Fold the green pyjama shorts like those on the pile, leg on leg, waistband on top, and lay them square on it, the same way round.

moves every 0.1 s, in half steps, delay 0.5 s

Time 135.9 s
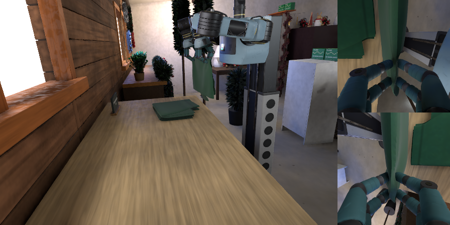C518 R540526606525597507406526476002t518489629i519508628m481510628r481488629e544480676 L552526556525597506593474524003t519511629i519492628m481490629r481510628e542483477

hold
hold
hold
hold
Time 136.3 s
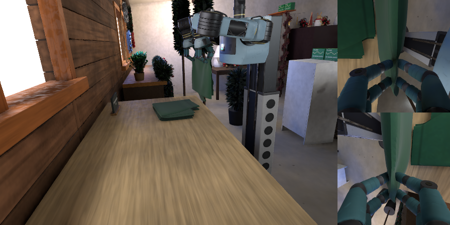C518 R540526605525597507406526476002t518489629i519508628m481510628r481488629e544480675 L552526556525597506593474524003t519511629i519492628m481490629r481510628e542483477

hold
hold
hold
hold
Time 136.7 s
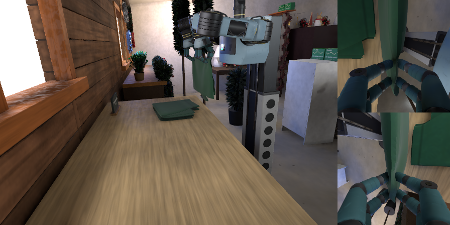C518 R540526605525597507406526476002t518489629i519508628m481510628r481488629e544480675 L552526556525597506593474524003t519511629i519492628m481490629r481510628e542483477

hold
hold
hold
hold
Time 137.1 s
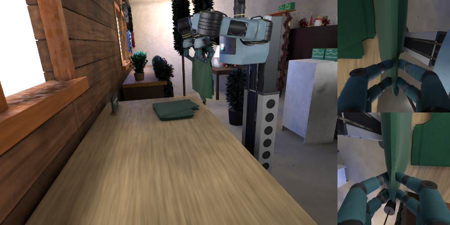C518 R540526605525597507406526476002t518489629i519508628m481510628r481488629e544480675 L552526556525597506593474524003t519511629i519492628m481490629r481510628e542483477

hold
hold
hold
hold
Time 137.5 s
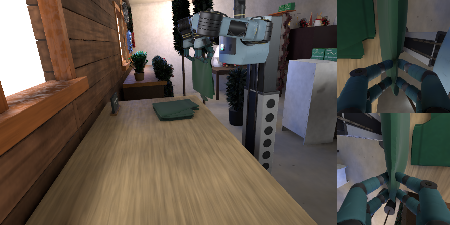C518 R540526605525597507406526476002t518489629i519508628m481510628r481488629e544480675 L552526556525597506593474524003t519511629i519492628m481490629r481510628e542483477

hold
hold
hold
hold
